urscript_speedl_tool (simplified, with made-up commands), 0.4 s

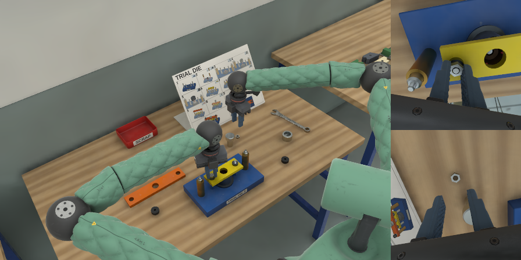R 113 1049 1175, 0 100 0, 57 0 -82, 32. L -8 1032 870, 0 100 -1, 98 0 21, 16. Base. Camera 1147, -4 68 73, 100 7 0

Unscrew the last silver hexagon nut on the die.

right: speedl(in_tool([0.001, 0.000, 0.000, 0.00, 0.00, 0.00]), a=5)
right: rq_move(181)
left: speedl(in_tool([-0.001, 0.001, 0.000, -0.01, 0.00, -2.08]), a=5)
left: rq_move(255)
set_base([0.000, 0.000, 0.000])
